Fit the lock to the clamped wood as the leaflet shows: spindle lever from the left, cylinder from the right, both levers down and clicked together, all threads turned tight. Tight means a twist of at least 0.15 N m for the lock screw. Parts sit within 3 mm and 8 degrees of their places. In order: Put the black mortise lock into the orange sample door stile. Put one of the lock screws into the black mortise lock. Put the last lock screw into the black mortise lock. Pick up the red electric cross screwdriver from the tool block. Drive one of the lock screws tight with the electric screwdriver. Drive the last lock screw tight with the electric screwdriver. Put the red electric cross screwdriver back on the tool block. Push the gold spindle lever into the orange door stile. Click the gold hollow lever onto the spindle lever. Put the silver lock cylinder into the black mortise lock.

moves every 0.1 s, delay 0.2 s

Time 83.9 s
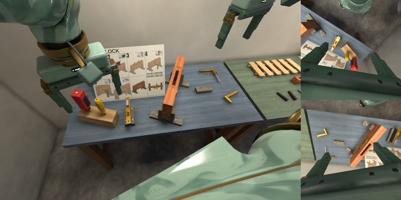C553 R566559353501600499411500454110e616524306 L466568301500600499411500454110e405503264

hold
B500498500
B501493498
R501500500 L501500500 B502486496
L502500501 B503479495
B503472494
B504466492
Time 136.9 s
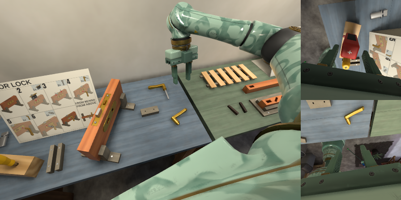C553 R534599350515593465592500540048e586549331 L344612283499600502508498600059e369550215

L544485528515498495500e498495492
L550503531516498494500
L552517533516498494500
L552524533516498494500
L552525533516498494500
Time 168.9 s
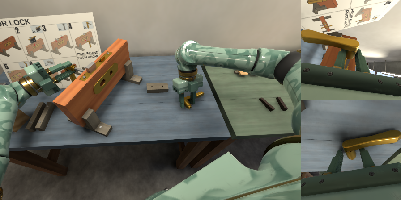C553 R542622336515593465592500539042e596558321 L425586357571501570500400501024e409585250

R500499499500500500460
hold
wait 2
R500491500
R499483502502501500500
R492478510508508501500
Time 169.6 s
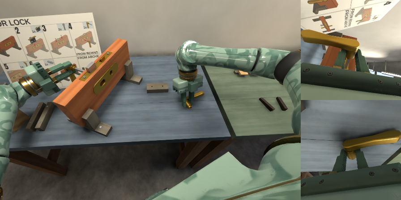C553 R542621335514593465592500539023e596558321 L425586357571501570500400501024e409585250

R484476520515516502500
R477477530523522503500
R473480536527526504500
R471481539529527505500
R471480539530527505500
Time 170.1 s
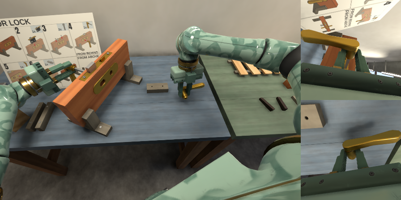C553 R536611344507598484598496518023e597553321 L425586357571501570500400501024e409585250

R472480535530528506500
R472480531530527508500
R470481524530526511500
R469483517529525514500
R468485507529523517500
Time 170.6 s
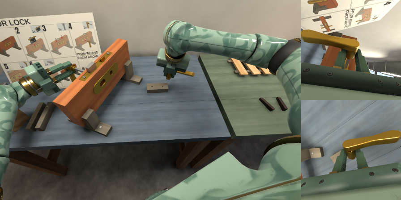C553 R520601364501593536594511469023e589554326 L425586357571501570500400501024e409585250

R468487498528521520500
R468489489528518524500
R467491482527516526500
R468492476527514527500
R468493471527512528500
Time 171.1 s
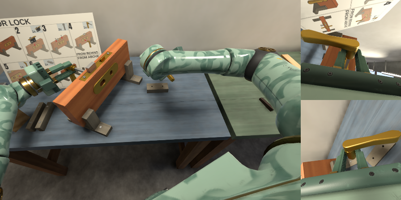C553 R503593367498561579564562454023e576563328 L425586357571501570500400501024e409585250

R470493469527511528500
R472493470526510526500
R478495475521508520500
R486497483514505513500
R494498491507502506500
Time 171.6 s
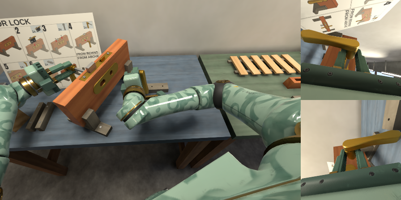C553 R486589353498514599513598487023e556586318 L425586357571501570500400501024e409585250

R499499497502501502500
hold
hold
hold
hold
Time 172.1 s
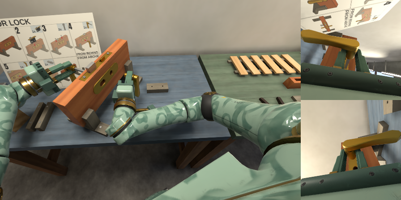C553 R482588348501501600499600499023e550591313 L425586357571501570500400501024e409585250

L502500505501500500500
L504502511
L507504516
L510504519501500500500
R500499499 L514503514
L516502507
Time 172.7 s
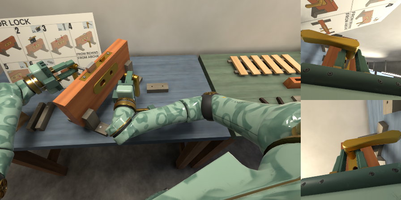C553 R482588348502501600500600499023e550591313 L426587362571500570500400500024e412582255

L516501500
L515499496
L512498495
L510499495
hold
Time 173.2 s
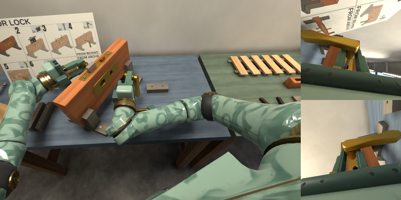C553 R482588348501501600500600499023e550591313 L434589365571500570500400500024e416582257

L502499498
hold
hold
L505499497
L510498495
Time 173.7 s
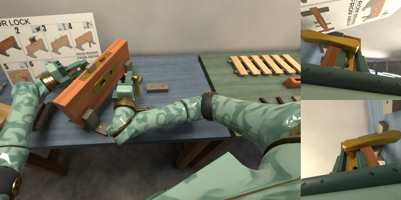C553 R482588348501501600500600499023e550591313 L437589364571500570500400500024e417585256

L518498491e500512488
L523498489
L522499489
L517499492
L512499494
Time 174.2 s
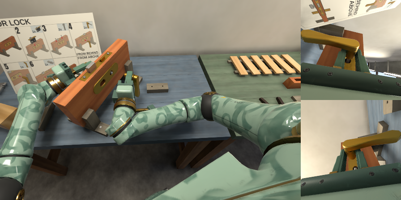C553 R482589348501501600500600499023e550591313 L445589360571500570500400500024e417590251

L509498495
hold
hold
hold
R496498497501499499500
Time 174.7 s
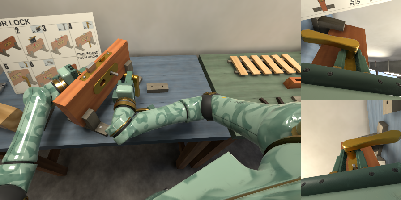C553 R482589348501501600500600499023e550591313 L450589358571500570500400500024e419593248

R491497496502498499500e492495504
R487497498502498499500
R486498501
R488498502
R489499503
R488499503
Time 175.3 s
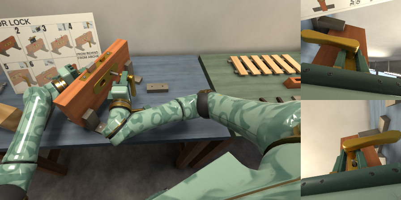C553 R477588348499499600501600501023e545589314 L450589358571500570500400500024e419593248

R486499505
R486499506
R487499505
R489499504500499500500
R492499503
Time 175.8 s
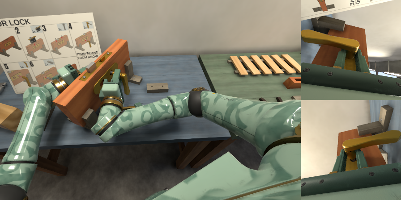C553 R470588350499499600501600501023e539587315 L450589358571500570500400500024e419593248

hold
hold
R497499501 L504499497
R495499501 L506499497
R493499502 L507499497
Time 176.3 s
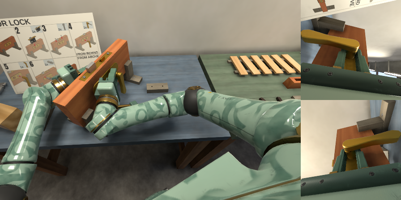C553 R466588352499498600501600502023e536586315 L449589358571500571500400500024e418593248

R492499502 L509499497
R493499502 L508498497
R495499501
R497499500 L505499498
R500499499 L503499499
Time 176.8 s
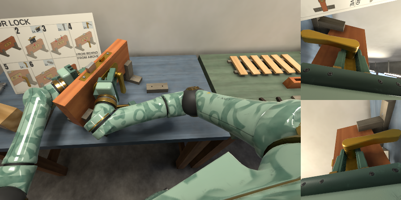C553 R465588352500498600501600502024e535586315 L449589358570500572500400500024e418594247

R502499498 L501498499
R503499498 L500498500
hold
R503499498
hold
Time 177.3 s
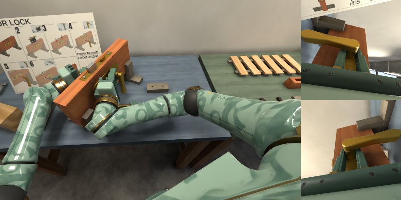C553 R466588352499499600501600501024e536586315 L450589358571500570500400500024e419593248

hold
R503499498500500500515 L499499499500500500514
hold
hold
hold
R500500495 L498500496
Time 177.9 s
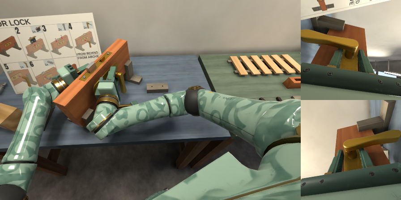C553 R466588352499499600501600501038e536586315 L450588358571500570500400500038e418593248

R498500487 L494499490
R496500477 L489499481
R495499470 L485498474
R508497473498500498507 L482489474
R532493484494500495500e527519488 L481471480
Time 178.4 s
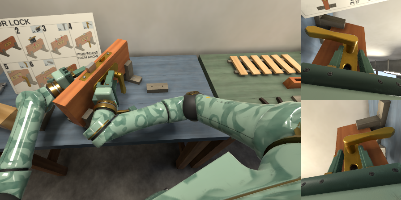C553 R465588345498499600501600501038e535589312 L446589353571500570500400500038e416595244

R537492494494500494500 L486468488
R521495498497500497500e516502503 L494482495
Re502493509
R501499502499500499500e500490511 L498497499
R512492513489496492500 L493478495e487492498
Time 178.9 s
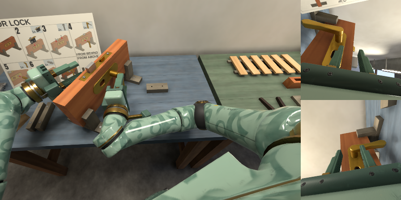C553 R476586338498507600507600494045e543595308 L439579345571500570500400500038e407594237

R524484525478491484503 L485457491e476483498
R526481532472487479500 L481446490e473477499
R521480534469486478500 L479445489e474475500
R517481533469486478500 L479446489e476474500
R514482531470484479500e506463524 L480447489501500499500e478473501
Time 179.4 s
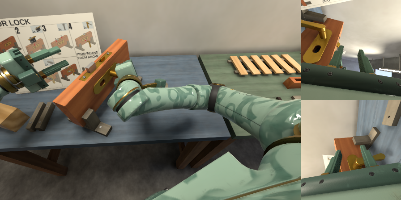C553 R485580350491540591535587465048e553586318 L432561342571500570500400500038e399588236

R511483528469482481500e508447529 L481448489
R506483524468481482500e506438527 L482451489
R498486519468478485500e499441520 L483465491
R491490515469476489500e490448513 L485483492
R487493513470476492500e477457508 L491494495
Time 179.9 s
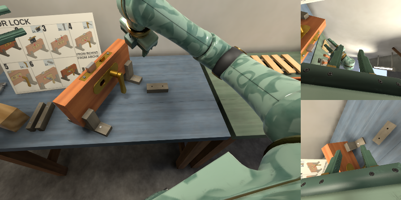C553 R490570366493586550575537445048e557562331 L421534336571499570500400500038e387573236

R484495510472477494500e466466502
R485497507476480496500e462471498 L500499499
R489498504483485497500e465476496
R494499502490491498500e476484495
hold
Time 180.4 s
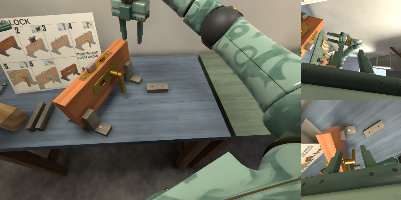C553 R484567372496600498596503471048e543539335 L418531335571499570499400500038e385570235

R500501500
hold
R500500499500500500500
hold
hold
hold
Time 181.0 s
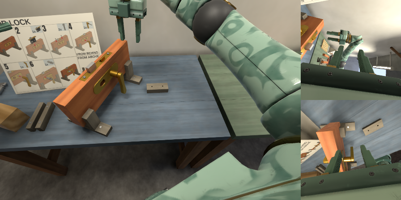C553 R483567373498600492597500476048e537536334 L418531335571499570499400499038e385570235

hold
L501499500
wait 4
B501501501
R500499500 B503502502
B504503503
B505505504
B506506505
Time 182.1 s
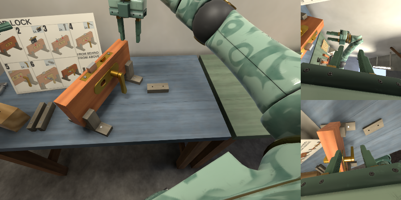C553 R483567373498600491597500476048e536536334 L418531335571499570499400499038e385570236

B507507505
L500500500 B509508506
B510509507
B511509508
B512510509
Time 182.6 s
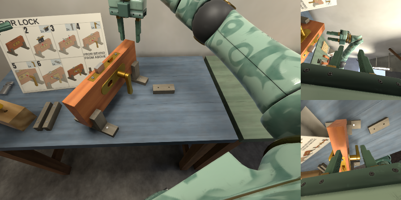C553 R483567373498600492597500476048e536535334 L418531335571499570499400499038e385570236

B514512510
B515513510
B515514511
B516515512
B517515513
